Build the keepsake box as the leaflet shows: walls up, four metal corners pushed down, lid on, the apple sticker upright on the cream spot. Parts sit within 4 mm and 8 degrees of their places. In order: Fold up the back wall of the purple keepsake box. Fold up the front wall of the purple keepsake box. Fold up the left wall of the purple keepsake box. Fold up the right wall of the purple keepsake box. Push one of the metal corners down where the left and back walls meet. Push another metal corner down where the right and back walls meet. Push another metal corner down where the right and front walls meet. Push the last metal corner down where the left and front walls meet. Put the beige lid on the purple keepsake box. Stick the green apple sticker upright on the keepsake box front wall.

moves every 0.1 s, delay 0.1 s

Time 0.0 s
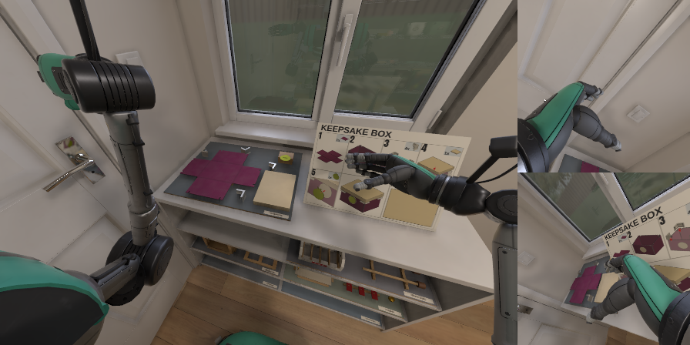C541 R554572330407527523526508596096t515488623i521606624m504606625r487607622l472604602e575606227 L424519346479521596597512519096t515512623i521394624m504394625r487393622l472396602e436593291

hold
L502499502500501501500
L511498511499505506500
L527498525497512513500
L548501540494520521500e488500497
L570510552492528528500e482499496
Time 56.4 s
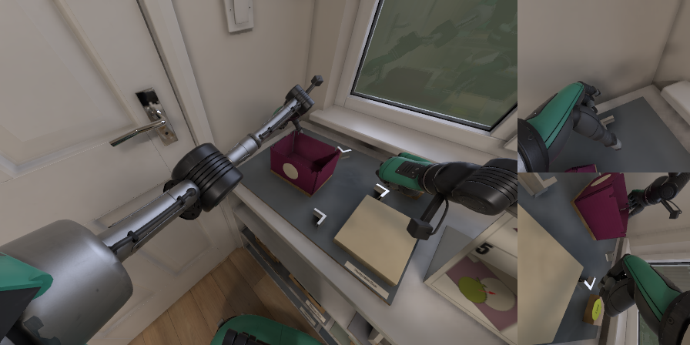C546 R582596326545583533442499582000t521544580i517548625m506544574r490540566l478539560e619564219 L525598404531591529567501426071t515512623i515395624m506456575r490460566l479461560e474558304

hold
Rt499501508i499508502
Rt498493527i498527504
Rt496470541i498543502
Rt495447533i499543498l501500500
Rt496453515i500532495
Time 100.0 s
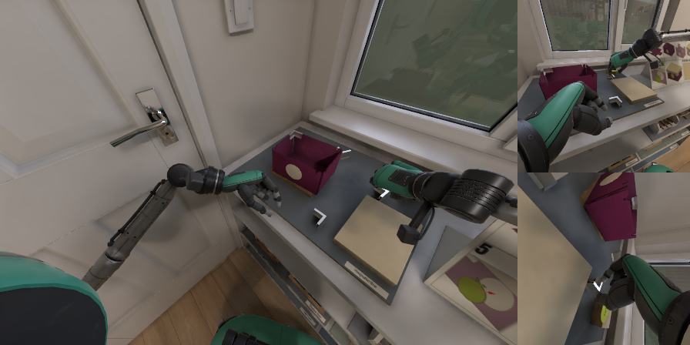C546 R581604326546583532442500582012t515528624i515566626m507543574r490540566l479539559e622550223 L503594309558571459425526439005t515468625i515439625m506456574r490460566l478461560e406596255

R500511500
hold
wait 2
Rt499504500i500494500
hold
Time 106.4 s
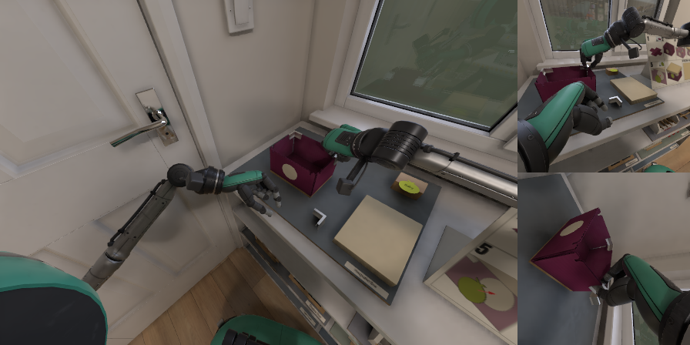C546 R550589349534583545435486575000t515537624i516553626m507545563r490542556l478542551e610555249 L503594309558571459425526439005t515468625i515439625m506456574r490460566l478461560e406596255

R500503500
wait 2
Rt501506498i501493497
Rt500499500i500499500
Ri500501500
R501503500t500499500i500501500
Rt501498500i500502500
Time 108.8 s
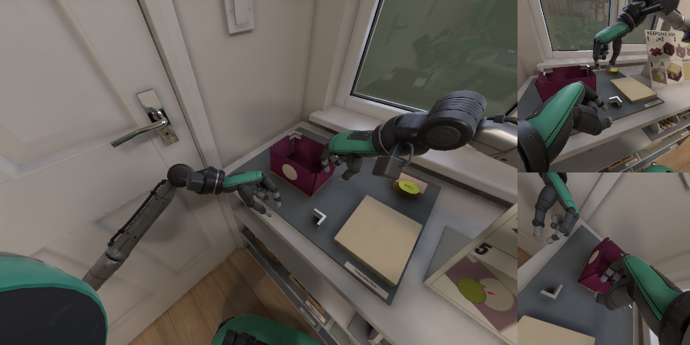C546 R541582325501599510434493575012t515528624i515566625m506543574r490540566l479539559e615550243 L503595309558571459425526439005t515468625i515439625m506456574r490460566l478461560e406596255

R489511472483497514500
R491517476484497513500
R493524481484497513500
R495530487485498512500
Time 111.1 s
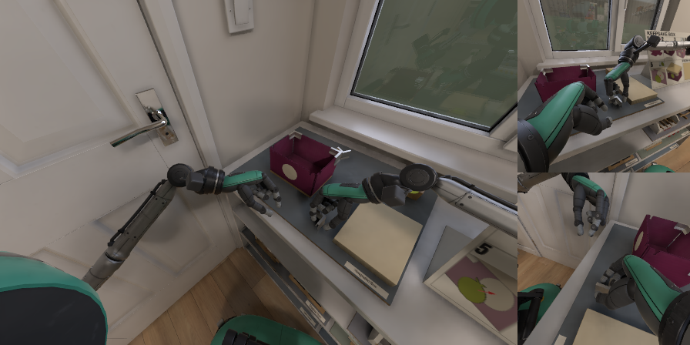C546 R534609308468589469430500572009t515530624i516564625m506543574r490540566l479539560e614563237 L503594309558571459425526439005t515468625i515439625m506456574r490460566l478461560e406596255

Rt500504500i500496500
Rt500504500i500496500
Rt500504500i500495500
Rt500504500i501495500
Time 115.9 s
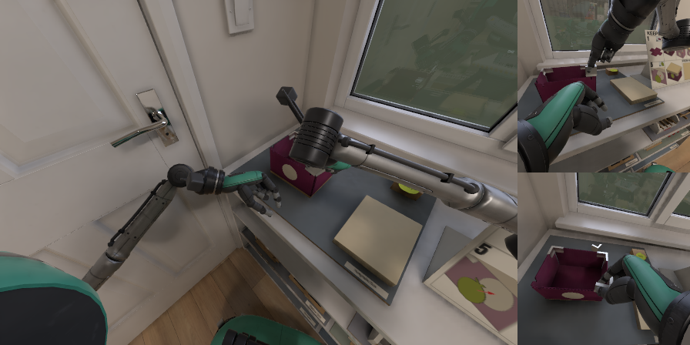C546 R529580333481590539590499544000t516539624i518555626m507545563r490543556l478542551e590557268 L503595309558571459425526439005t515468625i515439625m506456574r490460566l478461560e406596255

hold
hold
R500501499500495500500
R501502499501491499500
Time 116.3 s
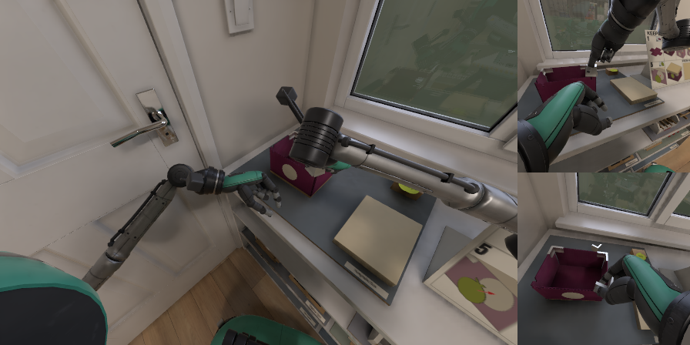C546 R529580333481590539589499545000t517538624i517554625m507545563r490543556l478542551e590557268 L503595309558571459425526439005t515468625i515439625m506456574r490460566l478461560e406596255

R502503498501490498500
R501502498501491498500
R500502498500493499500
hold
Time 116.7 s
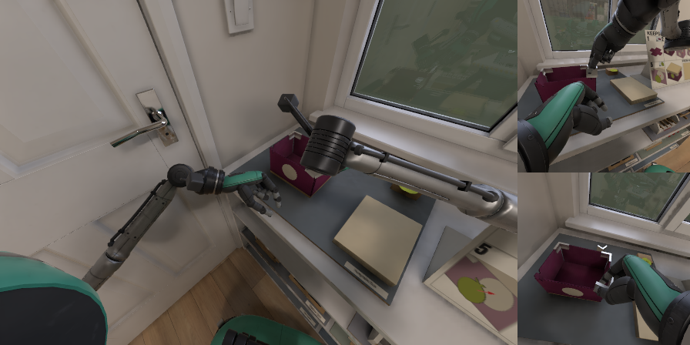C546 R529581333478590537583497556000t518538624i517554625m507545563r490543556l478542551e593558265 L503595309558571459425526439005t515468625i515439625m506456574r490460566l478461560e406596255

R500501499
hold
hold
hold
R501500500502493498500t501514495
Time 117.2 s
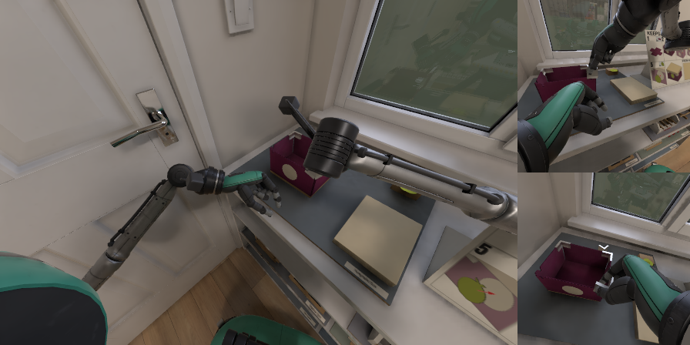C546 R529582333478590536582497558000t518538624i517554625m507545563r490543556l478542551e594558264 L503595309558571459425526439005t515468625i515439625m506456574r490460566l478461560e406596255

R501501500503487497500
R502501500503484496500
R501501500503486496500e514495490
R501502501502491498500
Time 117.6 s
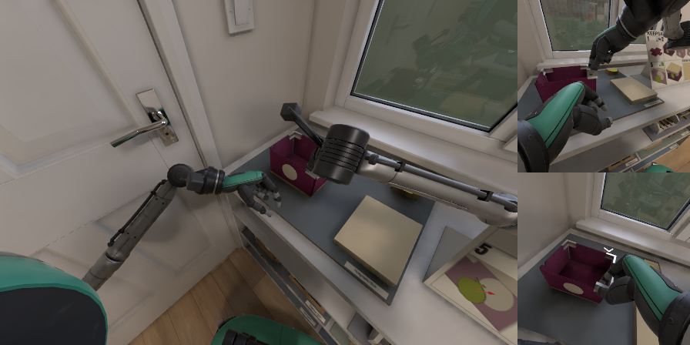C546 R529582333476590536573492568000t517539624i517555625m507545563r490543556l478542551e598557262 L503595309558571459425526439005t515468625i515439625m506456574r490460566l478461560e406596255

R500503501
hold
R500502501
hold
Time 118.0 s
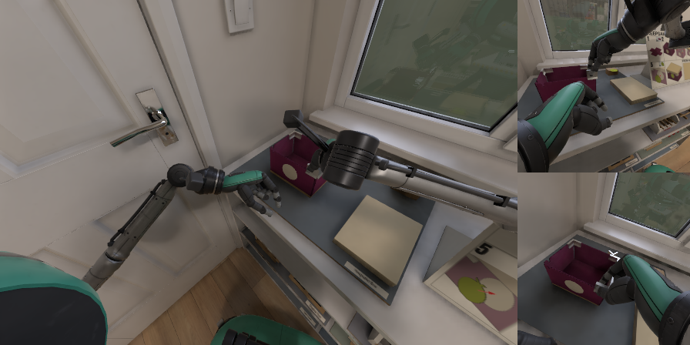C546 R529583333475590535567490574000t517539624i517555625m507545563r490543556l478542551e601556260 L503594309558571459425526439005t515468625i515439625m506456574r490460566l478461560e406596255

hold
hold
R500502501501501499500
R500504501502501499500
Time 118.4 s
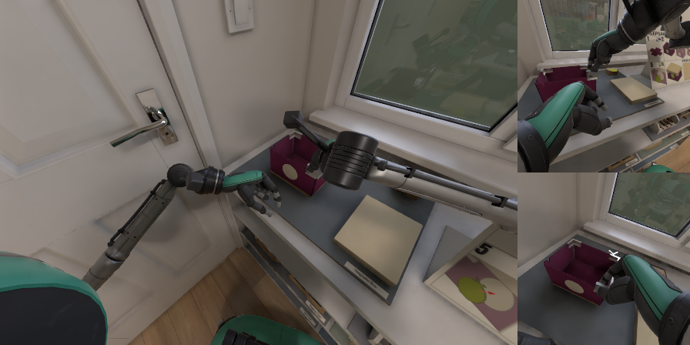C546 R529583333475590535567490574000t517539624i517555625m507545563r490543556l478542551e600557260 L503594309558571459425526439005t515468625i515439625m506456574r490460566l478461560e406596255

R500505501502501499500
R500505500
R500506500
R500507500
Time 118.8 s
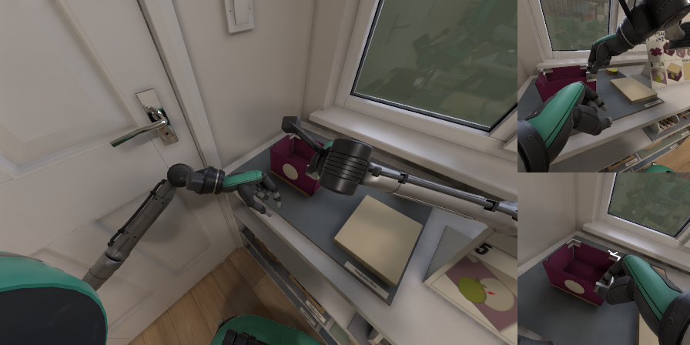C546 R529585334476590537568488573000t517539624i517555625m507545563r490543556l478542551e600558260 L503594309558571459425526439005t515468625i515439625m506456574r490460566l478461560e406596255

R500507500
R500507500
R500507500
R500505500
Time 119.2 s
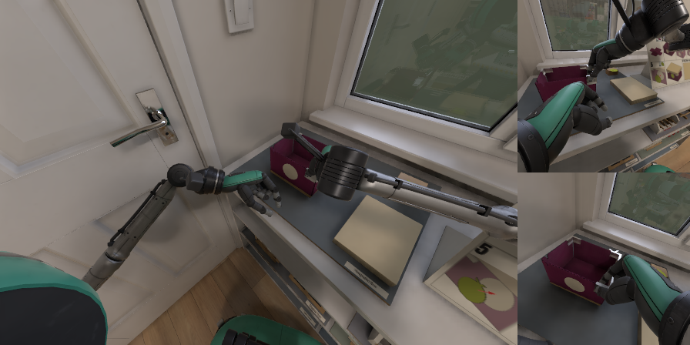C546 R529588334476590537568488573000t517539624i517555625m507545563r490543556l478542551e600559259 L503594309558571459425526439005t515468625i515439625m506456574r490460566l478461560e406596255

R500505500
Rt500513495
hold
hold
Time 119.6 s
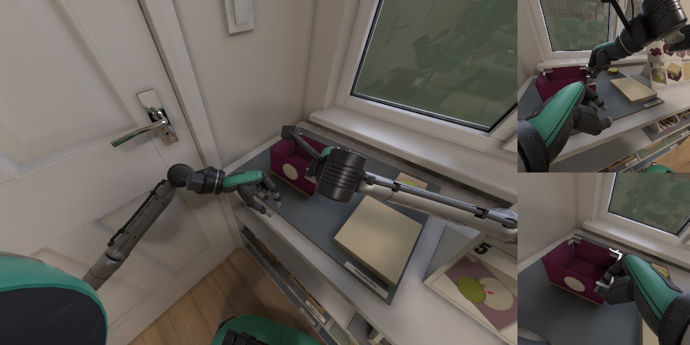C546 R529589334476589538568487573000t517539624i517555625m507545563r490543556l478542551e600559259 L503594309558571459425526439005t515468625i515439625m506456574r490460566l478461560e406596255

Rt500507498i501493497
Rt500500501i500500501
Rt500499500i500501500
Rt500499500i500501500
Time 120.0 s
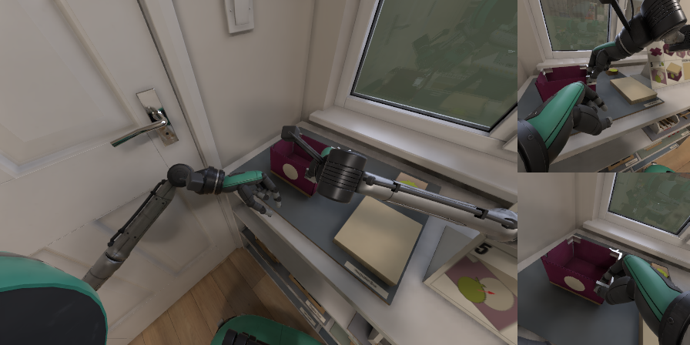C546 R529589334476590538568487573000t517538625i517557626m507545563r490543556l478542551e600559259 L503594309558571459425526439005t515468625i515439625m506456574r490460566l478461560e406596255

Rt500498499i500501499
Rt500498499i500502499
Rt499491499i499509499m500500502r500498504l501498502
Rt498492500i498510500m500499507r500499503l500499503
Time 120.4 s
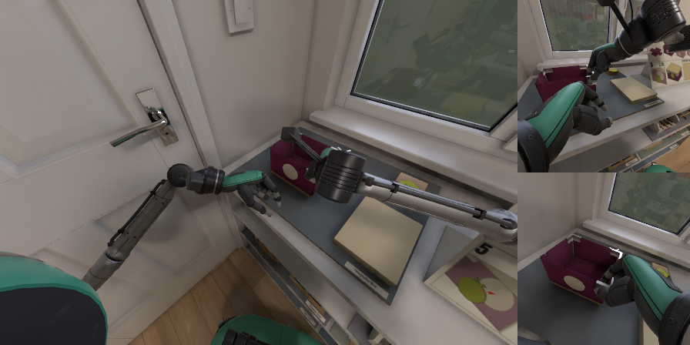C546 R529590334476590537568487573001t517535624i517558625m507545563r490543556l478542551e600560259 L503594309558571459425526439005t515468625i515439625m506456574r490460566l478461560e406596255

Ri499506500m500500505r500498507l501498505
Rm500500503r500500504l500499504
R501490501500499499500i500499500m500500502r500500504
R503475503499496498500r500500502l500500502e504485503
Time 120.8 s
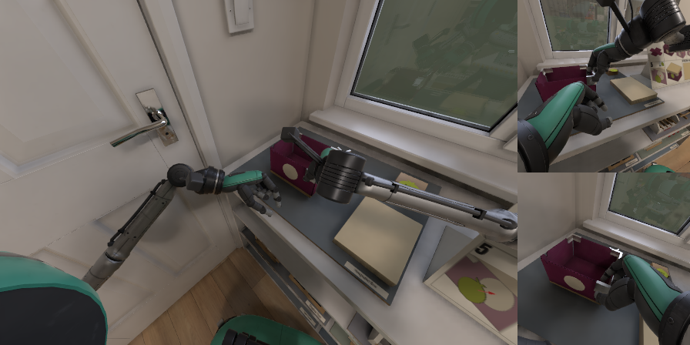C546 R529590334476590537567488573013t515528624i515566625m507544569r490541562l478540557e600560259 L503594309558571459425526439005t515468625i515439625m506456574r490460566l478461560e406596255

R511467510498492497500m500500502r500500502e509478500
R522473521497487495500m500500502l500500502
R531484529496484494500r500499501
R534492533496482493500m499500502r500499501l501500501
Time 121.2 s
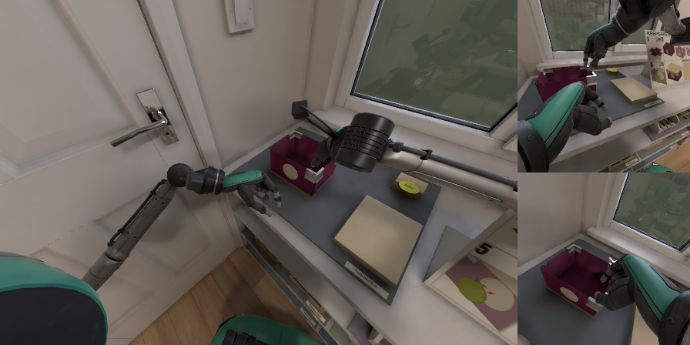C546 R535579339477592531557486581012t515527624i515566625m507544571r490541565l478539559e603553259 L503594309558571459425526439005t515468625i515439625m506456574r490460566l478461560e406596255

R535496534497482493500m499500502r500499501
R535499535497482493500m500500502e507489495
R535499534497482493500m500500502e503488499
R536499534497482493500e499490504
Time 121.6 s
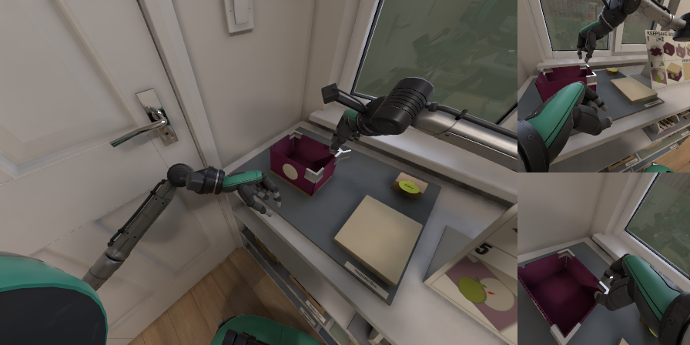C546 R549578353481596521534487593012t515527624i515566625m506543573r490540566l479540559e607549256 L503594309558571459425526439005t515468625i515439625m506456574r490460566l478461560e406596255

R535500534497482493500e495493507
R533504533497482493500e491495511
R530507531497482493500
R528514527497482493500
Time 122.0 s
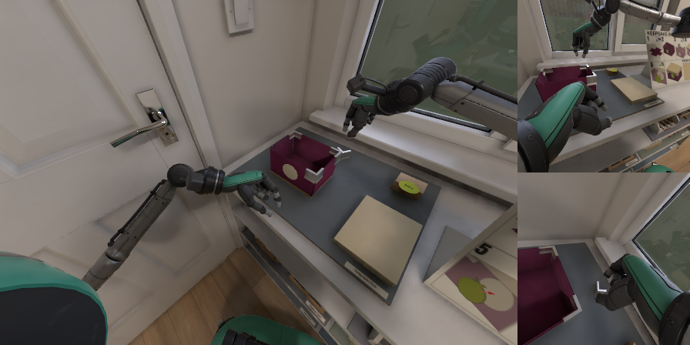C546 R563579365487599511509490599012t515527624i515566625m506543574r490540566l479540559e605545258 L503594309558571459425526439005t515468625i515439625m506456574r490460566l478461560e406596255

R524523524497482493500
R519533520497482492500
R513539515498484493500
R509539510498487494500
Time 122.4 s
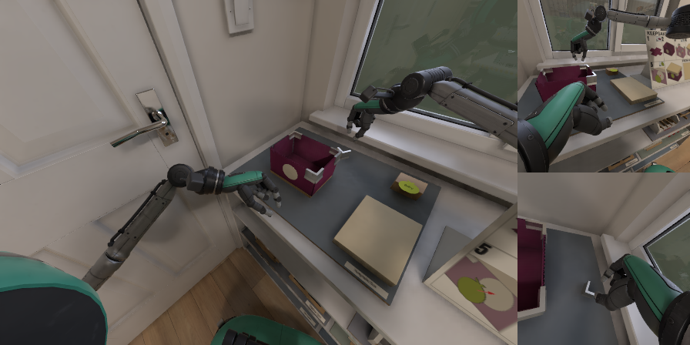C546 R572589374495600503483496598012t515527624i515566625m506543574r490540566l479540559e597546265 L503595309558571459425526439005t515468625i515439625m506456574r490460566l478461560e406596255

R506529506499492496500
R502515502500496498500
hold
hold
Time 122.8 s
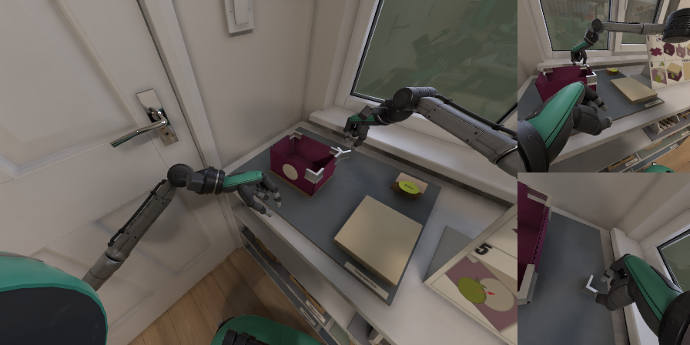C546 R574599376499600502473498596012t515527624i515566625m506543574r490540566l479540559e591550269 L503595309558571459425526439005t515468625i515439625m506456574r490460566l478461560e406596255

R501500500
hold
R500500500
R500501500
R501511500498500499500
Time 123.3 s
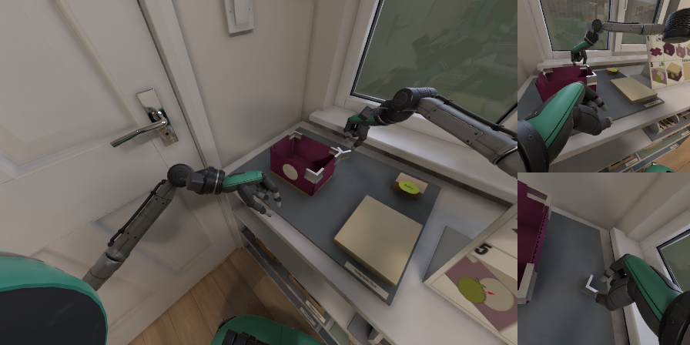C546 R574599376499600502473498596012t515527624i515566625m506543574r490540566l479540559e591550269 L503595309558571459425526439005t515468625i515439625m506456574r490460566l478461560e406596255

R502521501497500499500
R501524501
R501520500
R500511500
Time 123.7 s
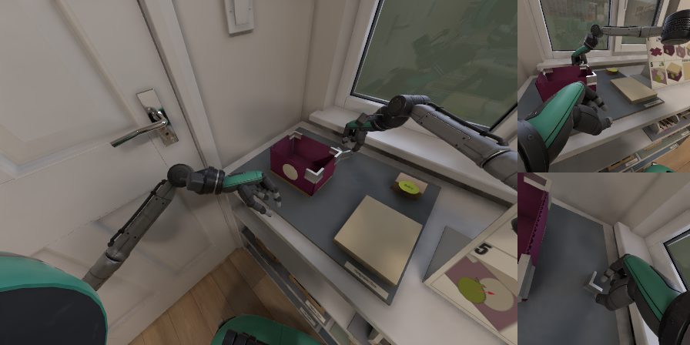C546 R575605376500600499473501596012t515527624i515566625m506543574r490540566l479540559e588552270 L503595309558571459425526439005t515468625i515439625m506456574r490460566l478461560e406596255

hold
hold
hold
Rt500502500i500498500
Rt500504500i500496500
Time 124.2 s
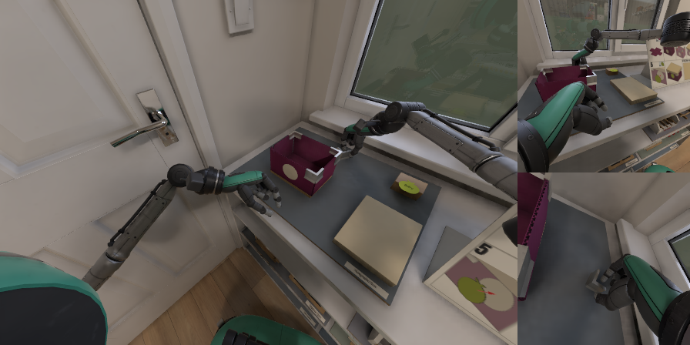C546 R575608377500600499473501596012t515527624i515566625m506543574r490540566l479540559e588553271 L503595309558571459425526439005t515468625i515439625m506456574r490460566l478461560e406596255

Ri500496500
Rt500504500i500496500
Rt499503500i500496500
Rt499503500i500495500
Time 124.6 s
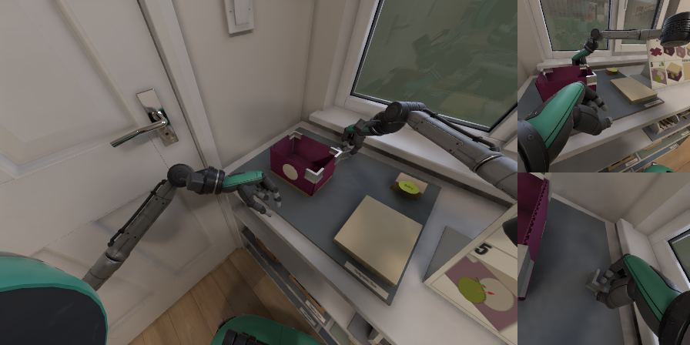C546 R575608377500600499473501596005t515532624i516561625m506543574r490540566l479540559e588553271 L503595309558571459425526439005t515468625i515439625m506456574r490460566l478461560e406596255

Rt500503500i501495500
Rt500504500i500495500
Rt500504500i500495500
Rt500504500i500495500
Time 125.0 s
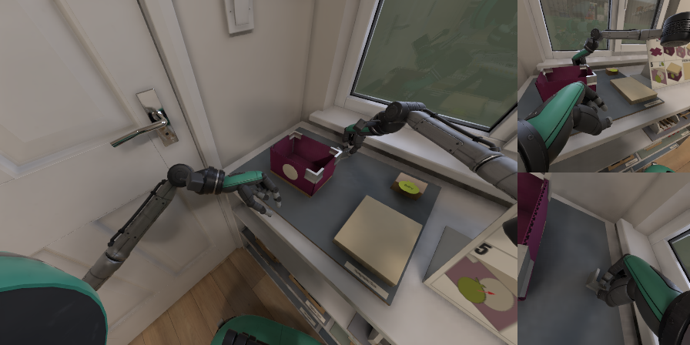C546 R575608377500600499473501596000t515536624i516556626m506543574r490540566l479540559e588553271 L503595309558571459425526439005t515468625i515439625m506456574r490460566l478461560e406596255

Rt501502499i501497499
Rt501507497i502492496m500500498r500500499l500500499
Rt501513495i502487494m500500497r500500497l500500497
Rt501515495i502488494m500500497
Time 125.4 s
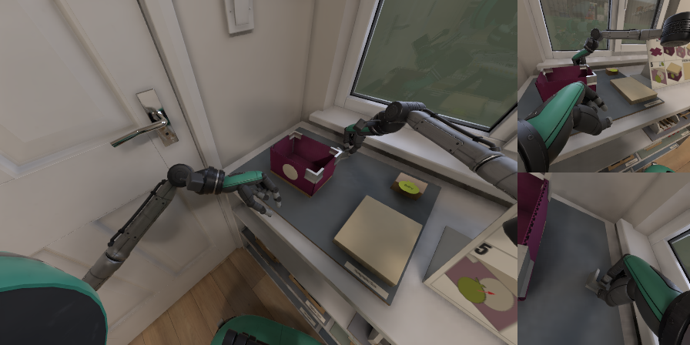C546 R575608377500600499473501596000t515536624i517553626m506544573r490540565l479540559e588553271 L503595309558571459425526439005t515468625i515439625m506456574r490460566l478461560e406596255

R500497499i502487495m500500497r500500497l501500497
R498483499500503500500m500500497r500500497e508490498
R495466498500506500500t502513496m500500497l501501498
R490452497500511500500m500500497r500500497l500500498
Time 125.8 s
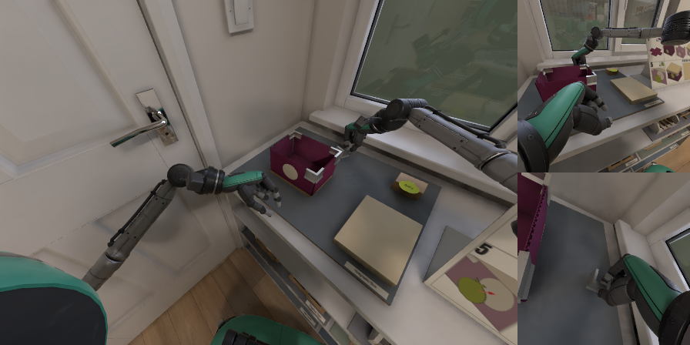C546 R575604376500600499475501597000t514538624i516554626m506544569r490540561l479540555e589552270 L503594309558571459425526439005t515468625i515439625m506456574r490460566l478461560e406596255

R485449495499515500500
R478453494499518500500i503486494m500500497r500501497l500500498
R472461492499519500500
R464471490499519500500m500500497l500501498
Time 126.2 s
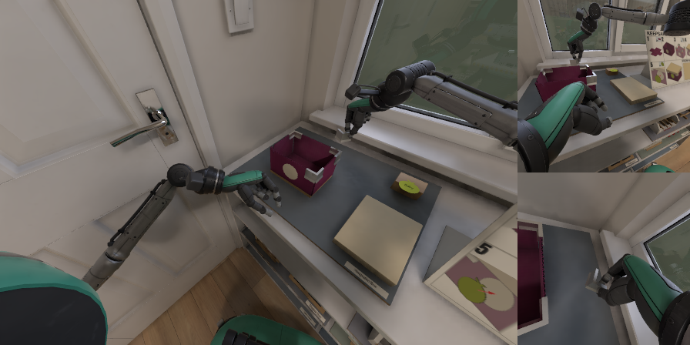C546 R568585374500600499496501600000t515538624i517554626m506544566r490541558l479540553e593544269 L503594309558571459425526439005t515468625i515439625m506456574r490460566l478461560e406596255

R458479489499519500500
R451488487499519499500m500501498r499501499l500501499e483488511
R448493486499520499500e478489513
R446497486499520499500e472492515
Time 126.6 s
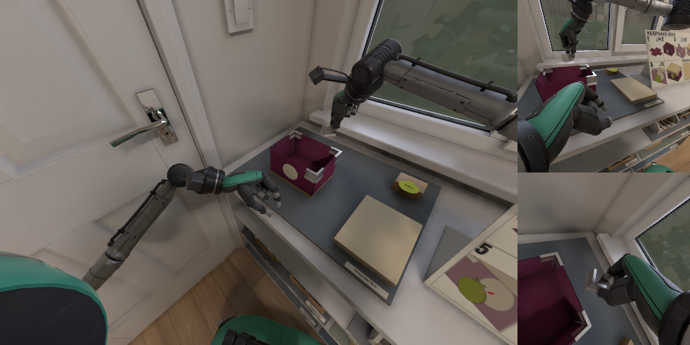C546 R551578370500600499523501597000t514538624i518554625m506544563r490541557l478541551e590538272 L503594309558571459425526439005t515468625i515439625m506456574r490460566l478461560e406596255

R447498486499519500500t504513495r500502499e467495516
R446498486499519500500e462495516
R446498485499519499500
R446500485499519499500
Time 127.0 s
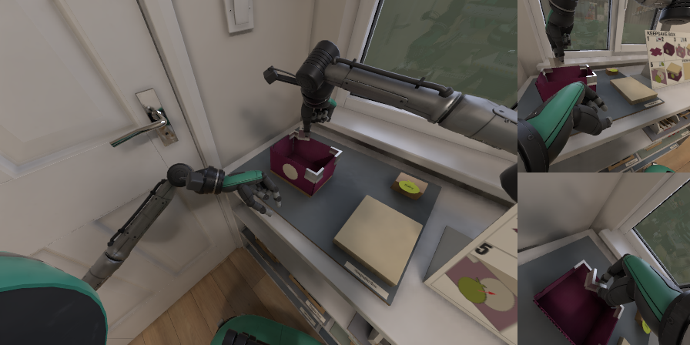C546 R529577364500600499548501588000t515538624i518554626m506545563r490543556l478541551e577535278 L503594309558571459425526439005t515468625i515439625m506456574r490460566l478461560e405595255

R448499486500518499500e450489510
R455502488500516500500e453489507
R464504490500513500500
R480505494499508500500
